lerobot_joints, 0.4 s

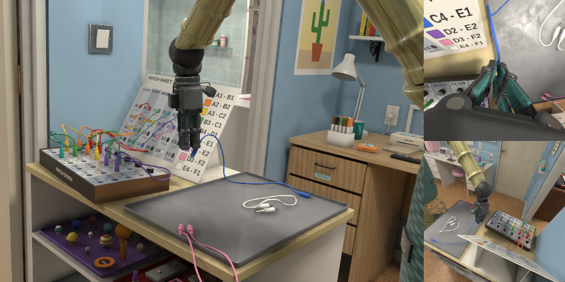R joints 143 -7 -32 107 26 -50 102, 662 -446 954, -8 -5 -100, -59 81 1, 5. Torso joints 535. Base. Camera 328 594 1217, 25 -94 -23, -96 -27 8
{"j1.pos": 143.2, "j2.pos": -7.4, "j3.pos": -32.1, "j4.pos": 106.9, "j5.pos": 25.8, "j6.pos": -50.0, "j7.pos": 102.4, "grip.pos": 5, "t1.pos": 535.0, "forward.pos": 0.0, "left.pos": 0.0, "turn_left.pos": 0.0}

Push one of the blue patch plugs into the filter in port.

{"j1.pos": 127.4, "j2.pos": -9.6, "j3.pos": -35.5, "j4.pos": 81.2, "j5.pos": 19.5, "j6.pos": -77.3, "j7.pos": 135.4, "grip.pos": 0, "t1.pos": 534.3, "forward.pos": 0.0, "left.pos": 0.0, "turn_left.pos": 0.0}
